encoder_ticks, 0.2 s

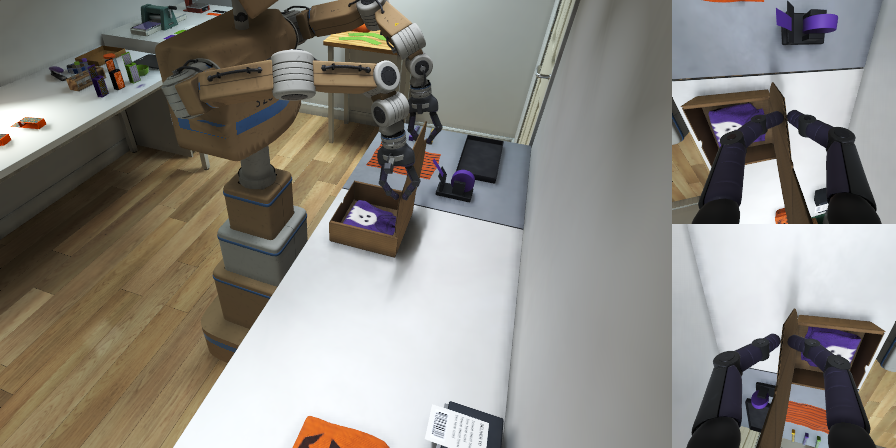R joints 110 2 -121 59 -67 22 -32, 541 -151 264, 20 0 -98, -98 -3 -20, 8, tips 0 -12 145, 0 12 145. L joints 111 5 -120 65 -67 19 -27, 533 157 264, 21 1 -98, 98 2 21, 3, tips 0 12 144, 0 -8 144. Torso joints 571. Base. Camera 734 -1075 947, -29 71 -64, 93 38 0
3301,2073,672,2724,1289,2295,1685,8,0,-12,145,0,12,145,3308,2101,687,2783,1284,2266,1742,3,0,12,144,0,-8,144,571,0,0,2048

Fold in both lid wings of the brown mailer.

3284,2084,676,2736,1305,2275,1691,9,0,-15,146,0,15,147,3291,2103,686,2786,1294,2249,1748,14,0,16,146,0,-15,147,571,0,0,2048
